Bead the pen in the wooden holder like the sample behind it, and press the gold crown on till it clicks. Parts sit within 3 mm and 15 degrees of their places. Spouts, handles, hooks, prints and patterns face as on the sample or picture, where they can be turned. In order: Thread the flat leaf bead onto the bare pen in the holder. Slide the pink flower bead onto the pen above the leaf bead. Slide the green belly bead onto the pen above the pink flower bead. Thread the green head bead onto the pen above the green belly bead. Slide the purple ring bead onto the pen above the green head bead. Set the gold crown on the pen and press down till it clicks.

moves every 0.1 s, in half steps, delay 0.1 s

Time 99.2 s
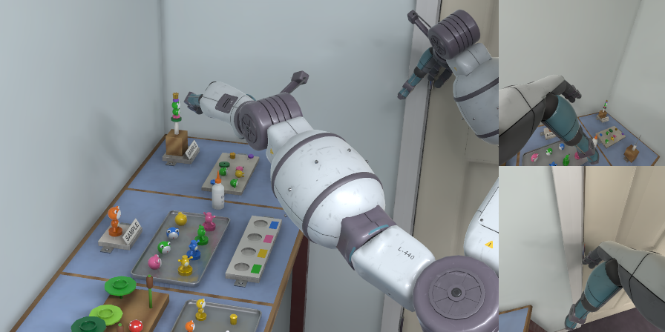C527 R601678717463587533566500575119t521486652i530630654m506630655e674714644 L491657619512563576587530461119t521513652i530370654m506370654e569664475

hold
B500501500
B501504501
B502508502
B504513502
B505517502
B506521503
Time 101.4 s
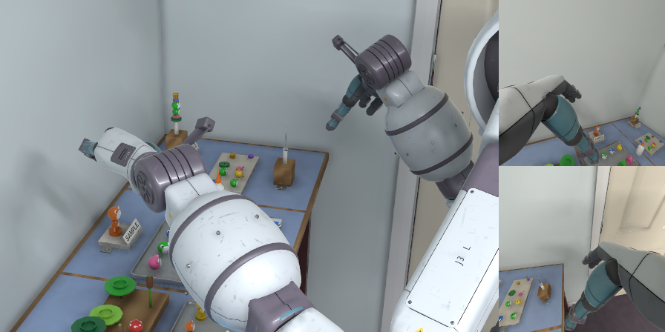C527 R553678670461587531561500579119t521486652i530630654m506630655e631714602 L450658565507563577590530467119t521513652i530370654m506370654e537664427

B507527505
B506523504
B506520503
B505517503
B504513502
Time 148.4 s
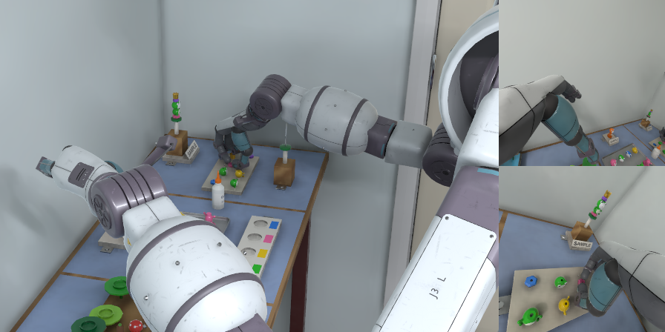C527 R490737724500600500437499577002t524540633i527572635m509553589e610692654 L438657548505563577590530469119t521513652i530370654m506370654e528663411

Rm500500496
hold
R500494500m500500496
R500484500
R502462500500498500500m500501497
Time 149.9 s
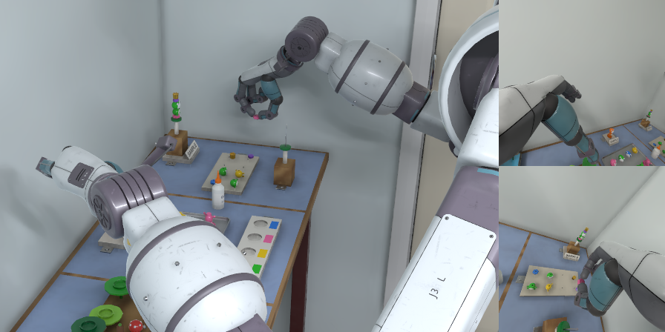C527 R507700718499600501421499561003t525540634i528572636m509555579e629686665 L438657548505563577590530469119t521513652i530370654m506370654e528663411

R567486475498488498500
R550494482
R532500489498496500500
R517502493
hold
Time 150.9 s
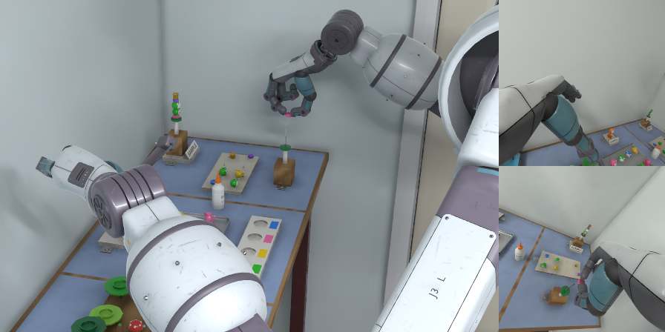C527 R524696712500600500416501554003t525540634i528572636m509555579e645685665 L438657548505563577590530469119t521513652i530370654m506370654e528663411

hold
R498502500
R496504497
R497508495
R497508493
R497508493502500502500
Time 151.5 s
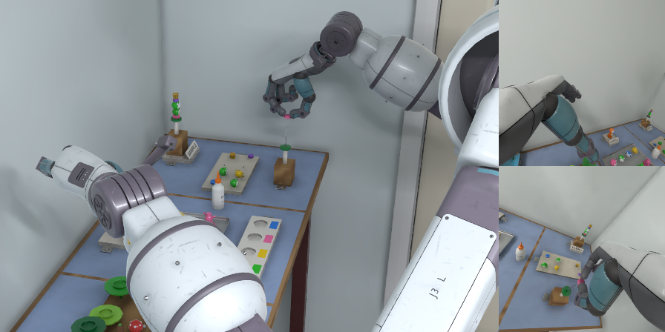C527 R523697711500600500416501554003t525540634i528572636m509555579e645685664 L438657548505563577590530469119t521513652i530370654m506370654e528663411

R497508495
R498508498
R500506498
R500506500
R500506500
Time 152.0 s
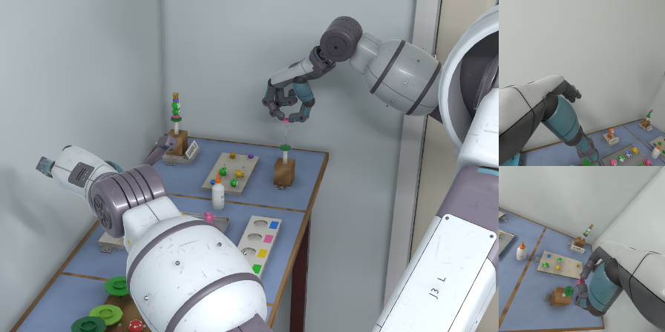C527 R523699710499600500416499554003t525540634i528572636m509555579e646686663 L438657548505563577590530469119t521513652i530370654m506370654e528663411

R500504500
hold
R500502500
R500504500
hold
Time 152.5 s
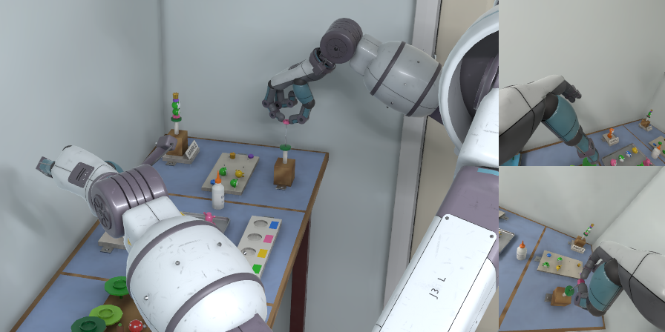C527 R523700710499600500416499554003t525540634i528572636m509555579e646686662 L438657548505563577590530469119t521513652i530370654m506370654e528663411

R500502500
R500502500
R500504500
R500506500
R500510500
R500510500
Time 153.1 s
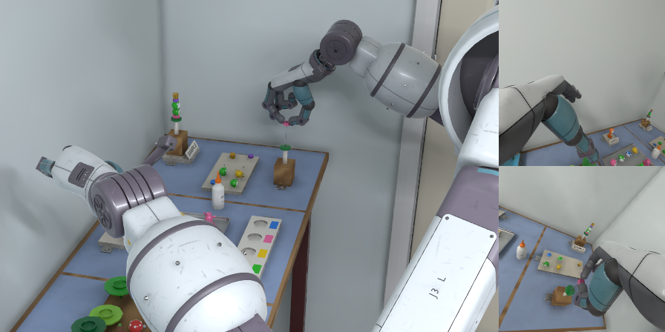C527 R523701710499600500416499554003t525540634i528572636m509555579e646687662 L438657548505563577590530469119t521513652i530370654m506370654e528663411

hold
hold
hold
R500508500
R500520500
R500536500
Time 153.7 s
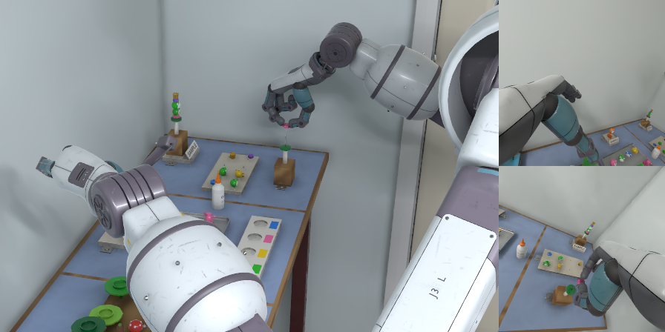C527 R523703710499600500416499554003t525540634i528572636m509555579e646687661 L438657548505563577590530469119t521513652i530370654m506370654e528663411

R500544500500500498500
R500544498
R498536500
R500526500
R500514500500500500500
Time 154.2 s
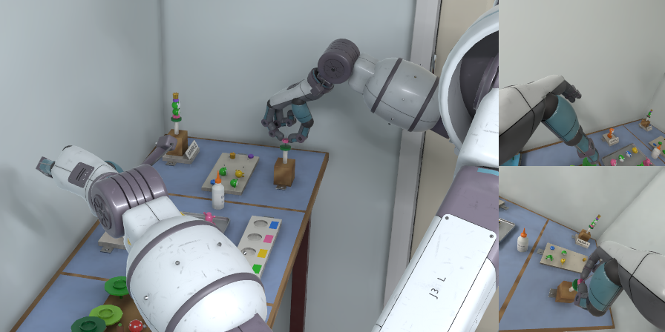C527 R523713710500600500416500554003t525540634i528572636m509555579e647689658 L438657548505563577590530469119t521513652i530370654m506370654e528663411

R500506500
hold
hold
Rt501504498i501495497
Rt500501500i500499500
Rt500499500i500501500
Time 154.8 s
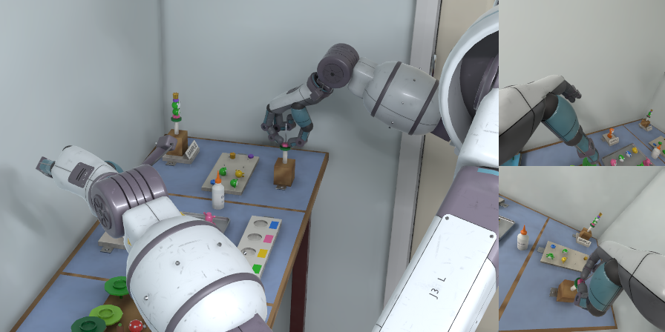C527 R523715710500600500416500554003t525540634i528572636m509555579e648690658 L438657548505563577590530469119t521513652i530370654m506370654e528663411

hold
Rt500498500i500502500
Rt500497500i499505500m500499504
Rt500494500i499508500m500499508
Rt499493501i498509500m500498509
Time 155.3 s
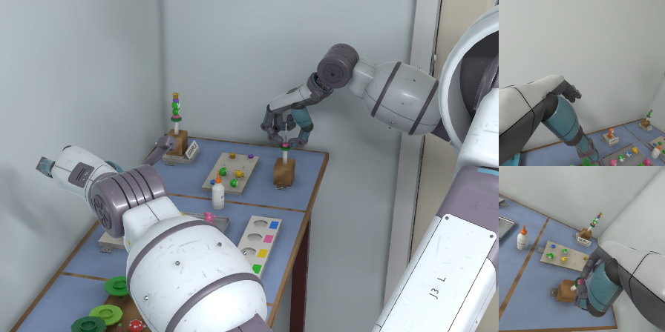C527 R523715710500600500416500554006t525538634i527574636m509555580e648690658 L438657548505563577590530469119t521513652i530370654m506370654e528663411

Rt500495499i499506499m500500508
Rt500499499m500500506
Rm500501504
hold
hold
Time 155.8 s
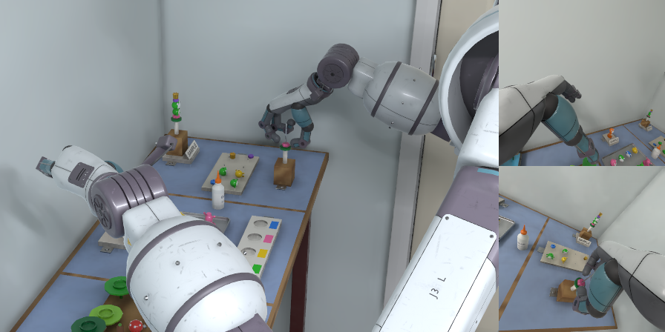C527 R523715710500600500416500554015t524533633i526583635m509554592e648690658 L438657548505563577590530469119t521513652i530370654m506370654e528663411

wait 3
R500494500
R500480500
R500462500
R500446500
R494446499
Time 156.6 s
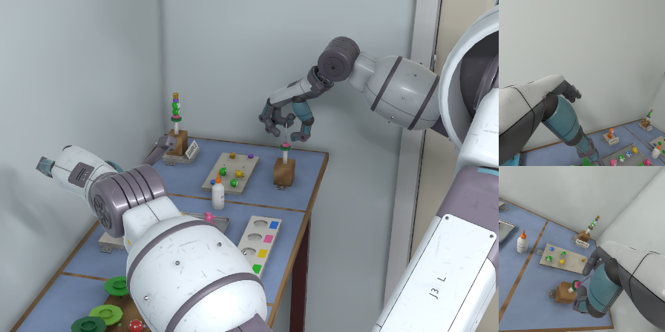C527 R523710710500600500416500554015t524533633i526583635m509555592e647689659 L438657548505563577590530469119t521513652i530370654m506370654e528663411

R483462495
R464492488
R441516479
R426540473
R419554474
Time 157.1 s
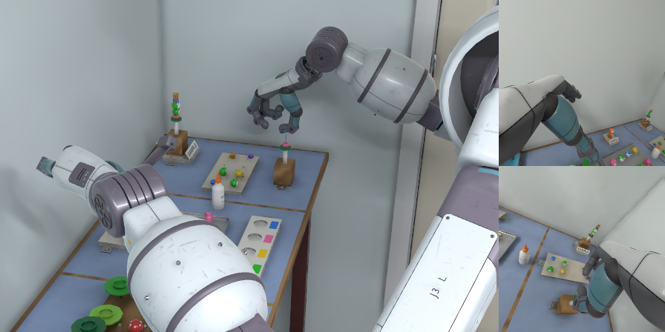C527 R513706707500600500416500554015t524533633i526583635m509555592e639688661 L438657548505564577590530469119t521513652i530370654m506370654e528663411

R421566474
R429574475500500502500
R443576480
R458570486
R473554491
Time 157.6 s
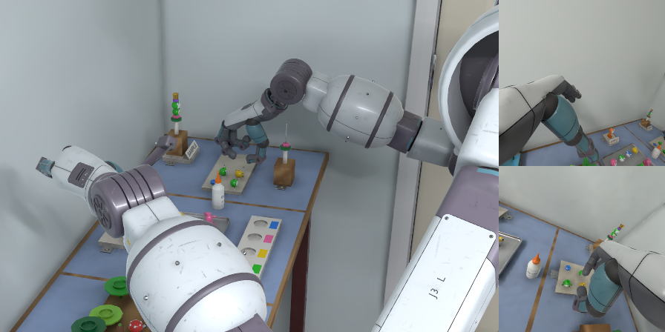C527 R495724701501600499416501554015t524533633i526583635m509555592e624693655 L438657548505564577590530469119t521513652i530370654m506370654e528663411

R487536496
R496520497
R500508500
R500502500
hold
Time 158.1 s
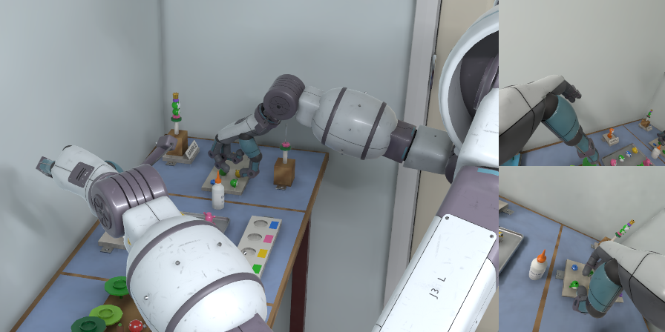C527 R492731700500600500416500554015t524533633i526583635m509555592e621695652 L438657548505563577590530469119t521513652i530370654m506370654e528663411

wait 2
R500502498
R499506494
R497514491
R497520491
R497522493502502500500
R498520498
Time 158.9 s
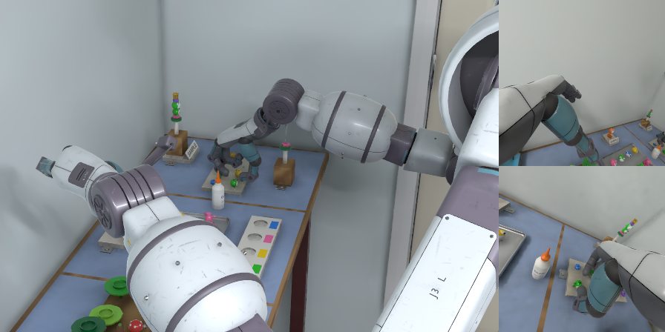C527 R492734698500600500416500554015t524533633i526583635m509555592e622696650 L438657548505563577590530469119t521513652i530370654m506370654e528663411

R500514498
R500508500
R500504500
hold
hold
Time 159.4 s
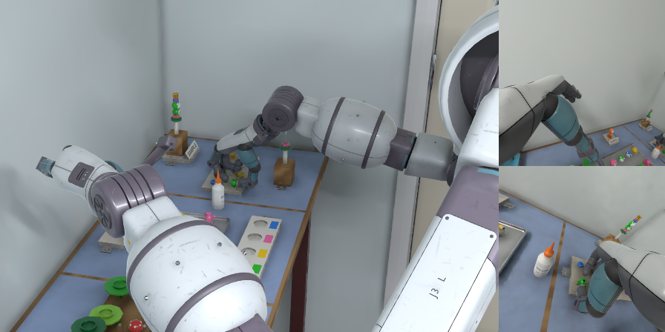C527 R492737698500600500416500554015t524533633i526583635m509555592e622697649 L438657548505563577590530469119t521513652i530370654m506370654e528663411

Rt500503500i500497500
Rt500505500i501495500
hold
Ri501495500
Ri500496500
Rt500501500i500496500
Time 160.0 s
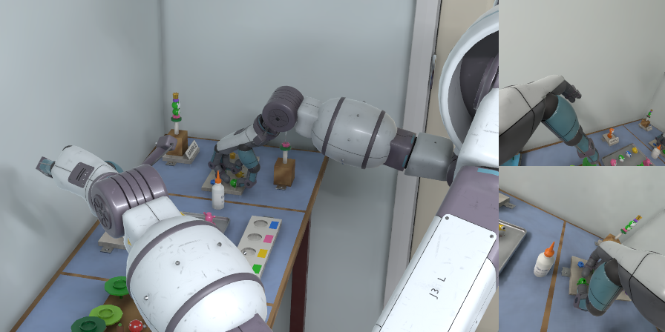C527 R492737698500600500416500554007t525538633i527577635m509555592e622697649 L438657548505563577590530469119t521513652i530370654m506370654e528663411

Rt500502500i500496500
Rt499503500i500496500
Rt500500499i500499500
Rt501504498i501497498m500500498
Rt501507497i501494496m500499496
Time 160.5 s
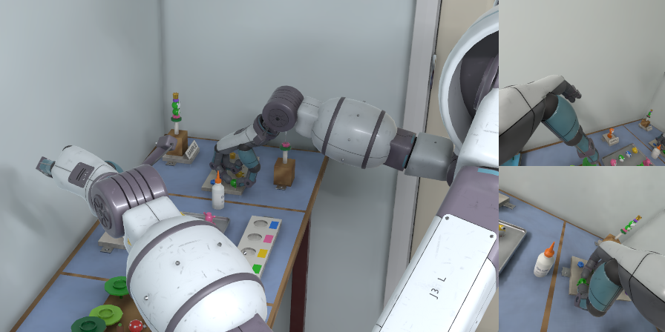C527 R492737698500600500416500554005t524539633i527573635m509555592e622697649 L438657548505563577590530469119t521513652i530370654m506370654e528663411

Rt501508497i501493496
Rt501509497i502492497m500500496
Rm500500496
Rm500500496
Ri501491496m500500496
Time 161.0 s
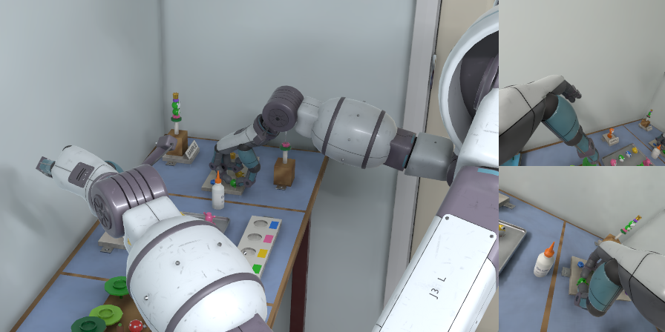C527 R492737698500600500416500554003t524540633i528573635m509554586e622697649 L438657548505563577590530469119t521513652i530370654m506370654e528663411

Rm500500496
R500496500
R500486500m500500497
R500464500
R502438500500498500500m500501498
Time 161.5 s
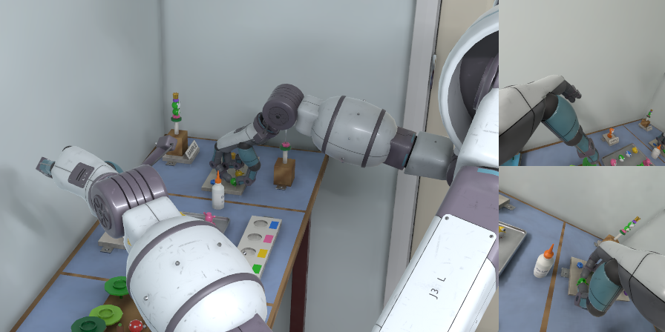C527 R492735698500600500416500554003t524540633i527573636m509554581e622697649 L438657548505563577590530469119t521513652i530370654m506370654e528664411

R510420504500496500500
R517410509500494500500
R526408513498494500500
R538412517498492500500
R553420523498492500500
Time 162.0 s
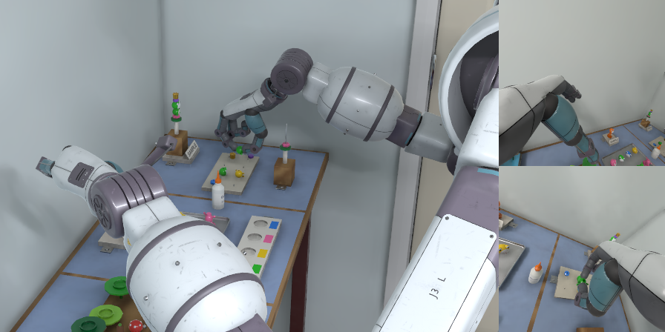C527 R496713700499600501414499551003t524540633i527573636m509555579e623692656 L438657548505563577590530469119t521513652i530370654m506370654e528663411

R566432528498492498500
R574446531498492498500
R577460534498494500500
R573476533498494500500
R562486527
